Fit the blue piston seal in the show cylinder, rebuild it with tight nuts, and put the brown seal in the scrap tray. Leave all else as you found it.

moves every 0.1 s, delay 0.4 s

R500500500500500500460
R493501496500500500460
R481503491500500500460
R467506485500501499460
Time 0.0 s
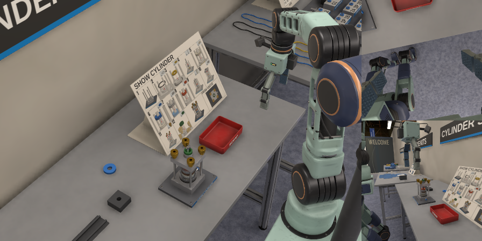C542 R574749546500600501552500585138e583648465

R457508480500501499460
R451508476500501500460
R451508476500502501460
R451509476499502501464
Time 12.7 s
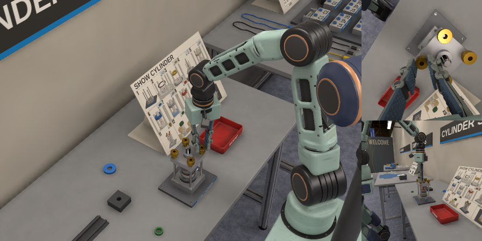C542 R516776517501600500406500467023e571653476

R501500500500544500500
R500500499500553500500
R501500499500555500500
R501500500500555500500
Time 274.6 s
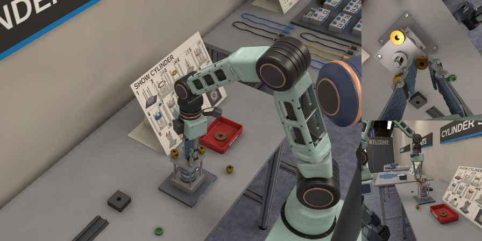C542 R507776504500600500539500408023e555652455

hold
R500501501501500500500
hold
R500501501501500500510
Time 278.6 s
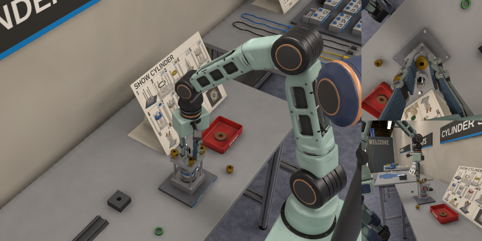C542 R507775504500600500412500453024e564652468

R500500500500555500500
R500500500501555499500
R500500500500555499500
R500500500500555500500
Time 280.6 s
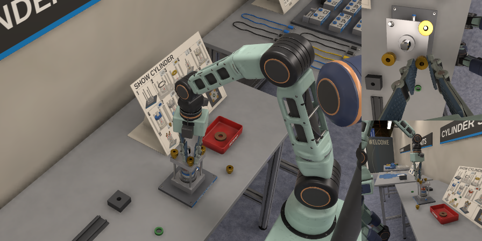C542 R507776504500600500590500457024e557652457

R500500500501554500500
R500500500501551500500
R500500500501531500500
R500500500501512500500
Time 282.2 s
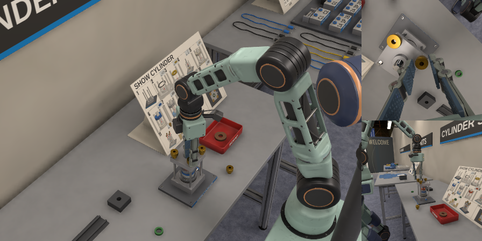C542 R507776504500600500553500415031e555652456

R500500500499446500500e503500502
R500500500500445500500
R500500500500446500500
R500500500499446500500
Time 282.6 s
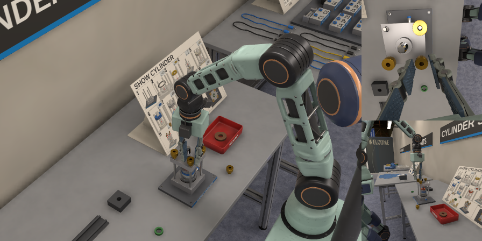C542 R507776504500600500598500482031e557652458

R500500500499445500500
R500500500499446500500
R500500500499446500500
R500500501499445500500
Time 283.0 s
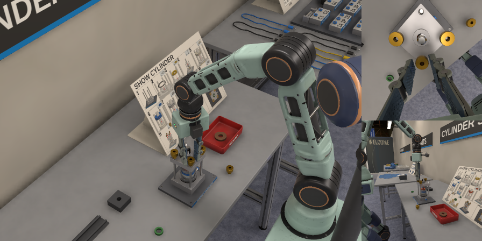C542 R507776504500600501586500552031e558652459

R500500500500444500500
R500500500500446500500
R501500500500445500500
R500500500499445500500
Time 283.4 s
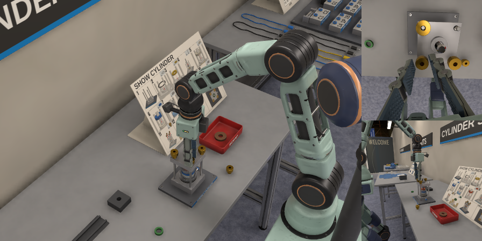C542 R507776504500600500520500598031e560652462

R500500500499445500500
R500500500499445500500
R500500500499445501500
R500500500500445501500
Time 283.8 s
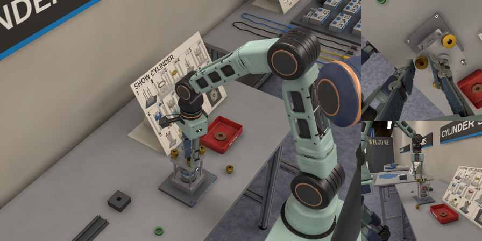C542 R507776504500600500441500581031e562652464

R500500500500445500500
R500500499500450500500
R500500500500468500500
R501500500500488500485
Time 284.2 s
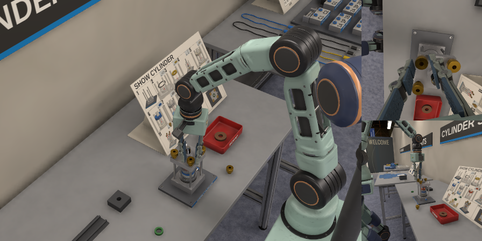C542 R507776504500600500401500510031e563652466

R500500500
R500500500500505500500
R500500500500524500500
R500500500500544500500
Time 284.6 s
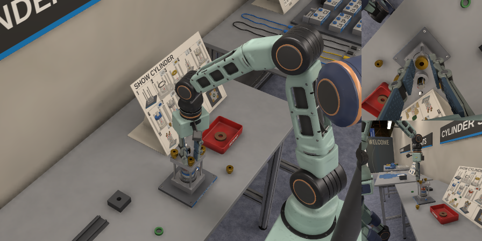C542 R507776504500600500412500453031e565652468

R500500500500553500500
R500500500501554500500
R500500500501555500500
R500500500500556500500
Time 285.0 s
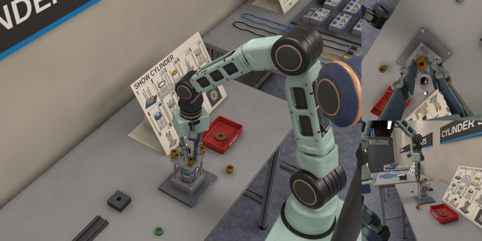C542 R507776504500600500401500486024e564652467

R500500500500555500500
R500500500501555500500
R500500500501554499500
R500500500500556500500
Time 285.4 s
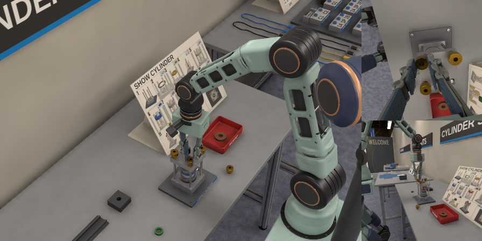C542 R507776504500600500416500555024e563652465

R500500500501556500500
R500500500501555500500
R500500500500554500500
R500500500501555500500
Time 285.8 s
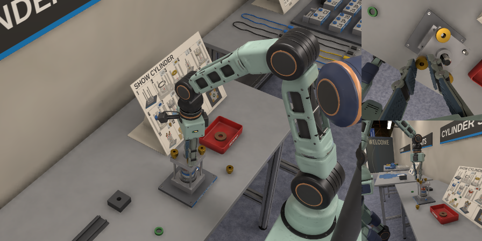C542 R507776504500600500495500600024e561652463

R500500500501555500500
R500500500501556500500
R500500500500555500500
R500500499500555500500
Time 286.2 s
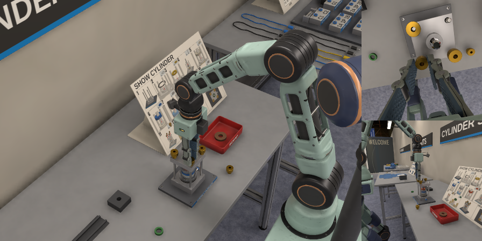C542 R507776504500600500562500579024e560652461

R500500499501555499500e492501492
R500500499501554499500
R500500499501556500500
R500500500500556500500
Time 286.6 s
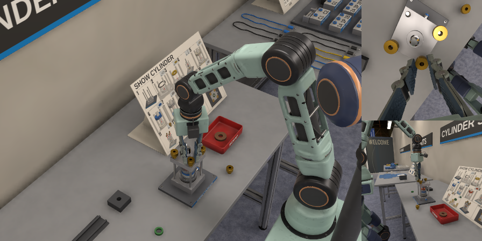C542 R507776504500600500600500506024e558652459

R500500500501554501500
R500500500501555501500
R500500500501556500500
R499500500501551500500
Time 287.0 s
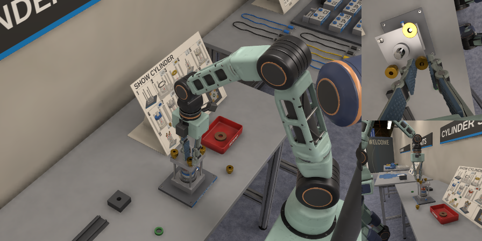C542 R507776504501600500572500431024e555652456

R499500500501532500500
hold
hold
R499500500501500500500
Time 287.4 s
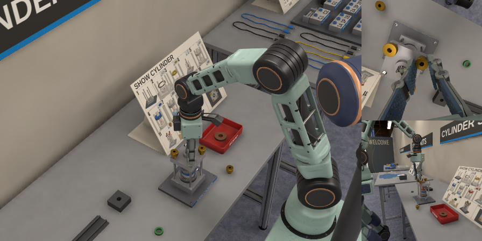C542 R507776504500600499498499400024e553653453

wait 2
R499500500500500500510
R499500500500496500507
R500500500500476500500
R501500500500456500500
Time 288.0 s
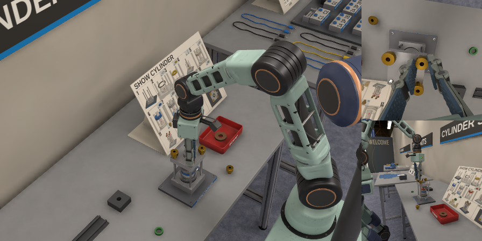C542 R507776504500600499479499402024e552653452

R501500500500446500500
R500500500500444500500
R500500500499445500500
R500500500499445500500
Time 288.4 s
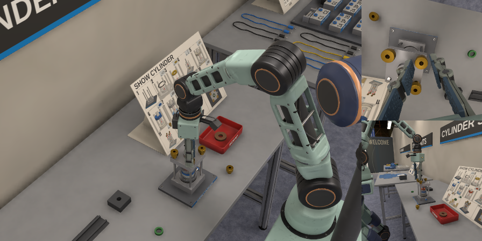C542 R507776504500600499494499400034e552653453

R500500500499446500500
R500500500499445500500
R500500500500445500500
R500500500500445500500
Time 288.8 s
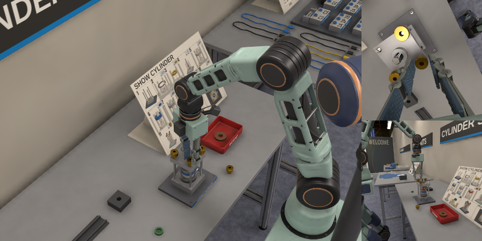C542 R507776504500600500569500428031e555652456

R500500500499446500500
R500500501499445500500
R500500501500445500500
R500500500500444500500
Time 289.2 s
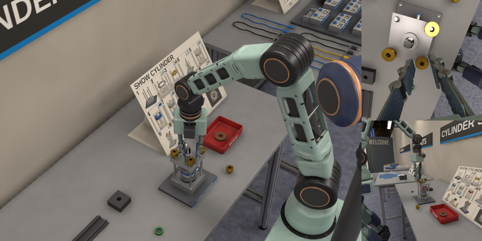C542 R507776504500600501599500513031e558652459

R500500499499445500500
R500500500499445500500
R500500500500445500500
R501500500500446500500
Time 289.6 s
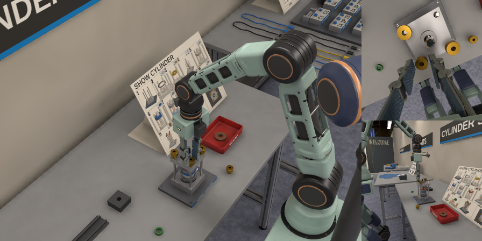C542 R507776504500600500558500581031e560652461

R501500500500446500500
R500500500499445500500e501500502
R500500500499445500500
R500500500500445500500
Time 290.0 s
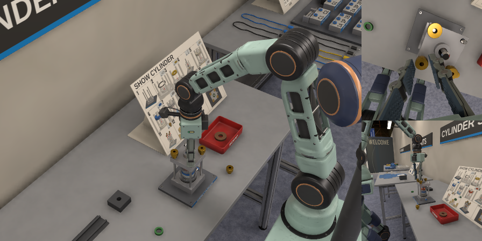C542 R507776504500600500488500599031e561652463

R500500500500445500500
R500500500499446500500
R500500500499445500500
R500500500500449501500
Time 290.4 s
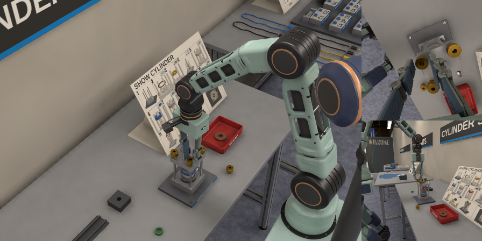C542 R507776504500600500413500550031e563652465

R500500500500468501500
R500500500500489500485
R500500500
R500500499500504500500
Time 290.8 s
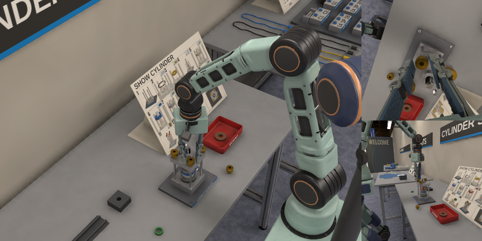C542 R507776504500600500405500470031e564652467

R500500500500524500500
R500500500500544500500
R500500500500554500500
R500500500500555500490
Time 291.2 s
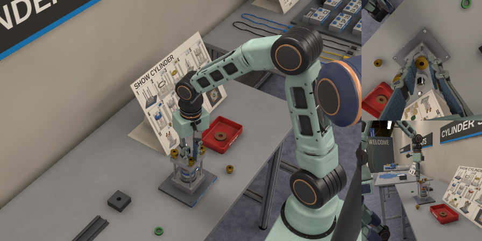C542 R507776504500600500412500453024e564652468

R500500500500554499500
R500500500500555499500
R500500500501555499500
R500500500501554499500
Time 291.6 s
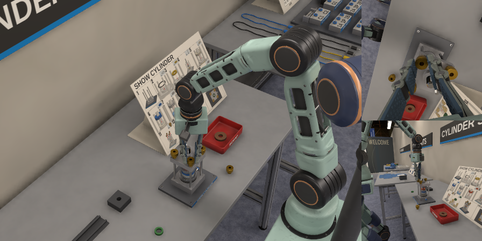C542 R507776504500600500401500516023e563652466

R500500500500554500500
R500500500500556500500
R500500500501556500500
R500500500501555500500
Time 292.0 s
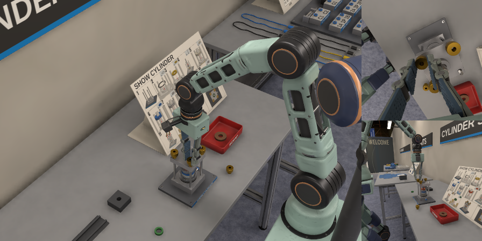C542 R507776504500600500445500584023e561652464

R500500500501555500500
R500500500501554500500
R500500500501555499500
R500500500501555499500
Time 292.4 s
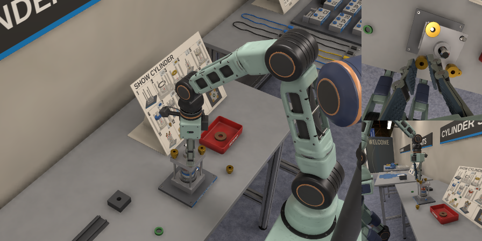C542 R507776504500600500515500599023e560652462

R500500500501554500500
R500500500501555500500
R500500500501554499500
R500500500501556499500
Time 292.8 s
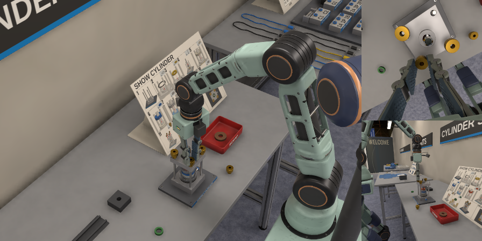C542 R507776504500600500589500546023e558652459

R500500500501556500500
R500500500501554500500
R500500500501555500500
R500500500501555500500
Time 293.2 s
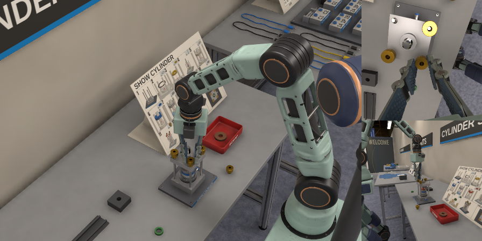C542 R507776504500600500594500465023e556652457

R500500500501555500500
R500500500501552500500
R500500500501532500500
hold
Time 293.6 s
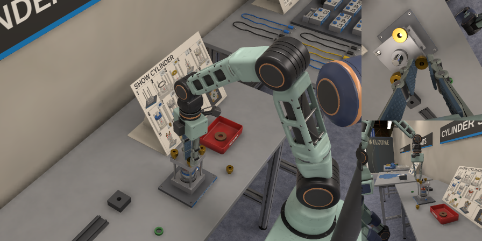C542 R507776504500600500548500412023e554653455

hold
R500500500501500500500
hold
R500500500501500500510
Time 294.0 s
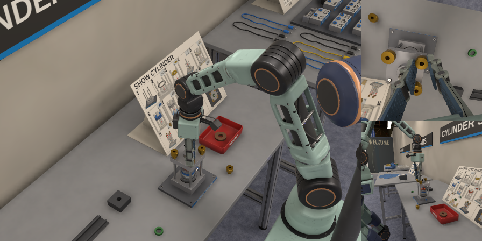C542 R507776504500600499480499402023e552653453

R500500500501500500508
R500500500501496500500
R500500500500476500500
R500500500500456500500
R500500500500447500500
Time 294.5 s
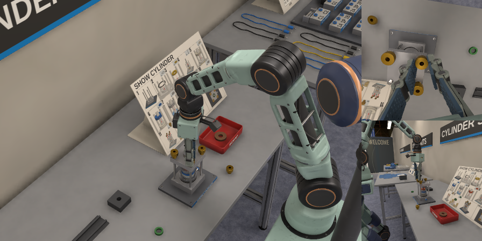C542 R507776504500600499479499402028e552653453

R500500500499446499500
R500500500499445499500
R500500500499444500500
R501500500499445500500
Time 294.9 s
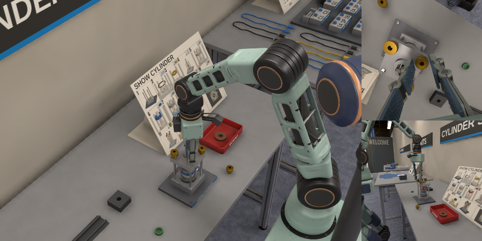C542 R507776504500600500534500406031e554653454

R500500500499446500500
R500500500499446500500
R500500500500444500500
R500500500500445500500
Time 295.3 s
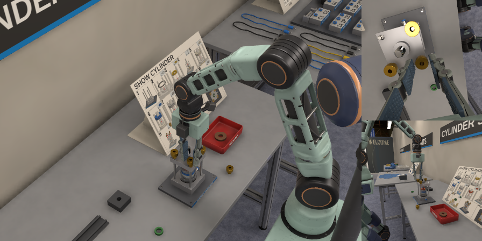C542 R507776504500600500593500462031e556652457

R500500500499446500500
R500500501499445500500
R500500500499445500500
R500500500499444500500
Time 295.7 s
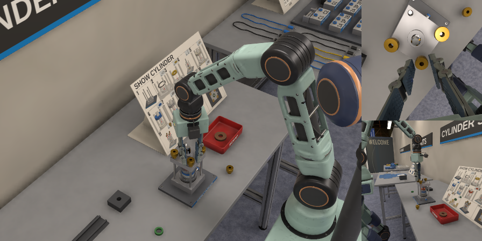C542 R507776504500600501591500542031e558652460

R500500500499445500500
R500500500500446500500
R500500500500445500500e502500501
R500500500499446500500
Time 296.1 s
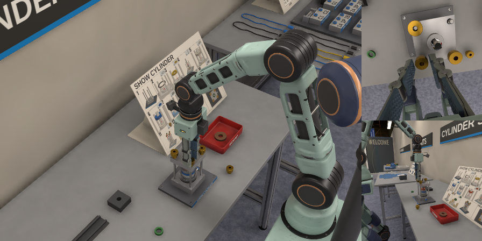C542 R507776504500600500539500592031e560652462

R500500500499446500500
R500500500499445501500
R500500500500445501500
R500500500500445500500
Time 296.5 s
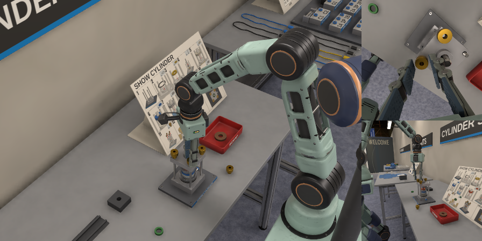C542 R507776504500600500450500586031e561652464

R500500500500450500500
R500500500500469500500
R501500500500488500485
hold
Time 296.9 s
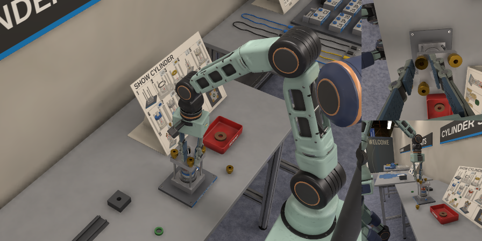C542 R507776504500600500402500520031e563652466

R500500500500504500500
R500500500500524500500
R500500500500545500500
R500500500500553500500
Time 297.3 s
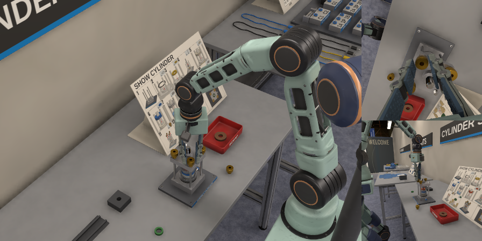C542 R507776504500600500400500492024e564652467

R500500500500555500490
R500500500501555500500
R500500500501555499500
R500500500500554500500
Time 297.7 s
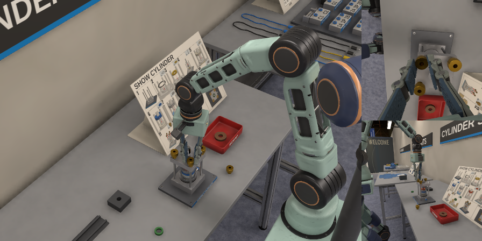C542 R507776504500600500411500546024e563652466

R500500500500555500500
R500500500501554500500
R500500500501555499500
R500500500501555500500
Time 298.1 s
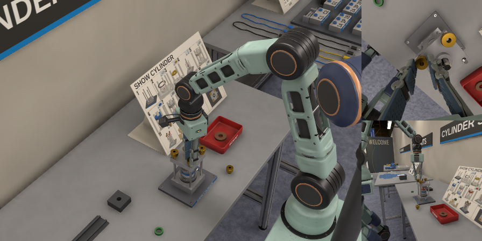C542 R507776504500600500474500597024e561652463

R500500500501555500500
R500500500501555500500
R500500500501555499500
R500500500501555499500
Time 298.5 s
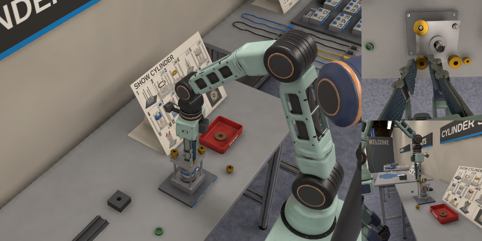C542 R507776504500600500553500585024e559652461

R500500500501555499500
R500500500501554500500
R500500500501555500500
R500500500501556500500
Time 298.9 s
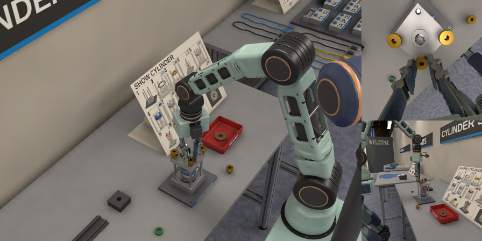C542 R507776504500600500599500516024e558652459

R500500500501556500500
R500500500501555500500
R500500500500555500500
R500500500500556500500
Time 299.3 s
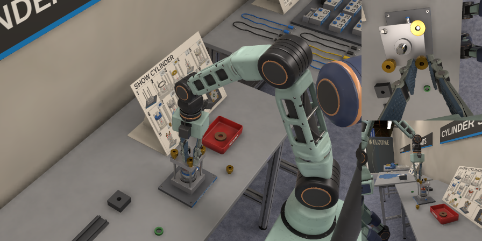C542 R507777504500600500579500439024e555652456

R500500500501552500500
R500500500501534500500
R500500500501512500500
R500500500500503500500
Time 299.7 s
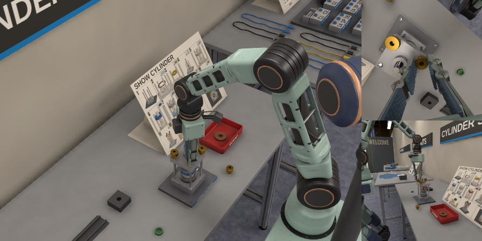C542 R507777504500600499520499402024e554653454

hold
R500500500500501500514
hold
R500498500
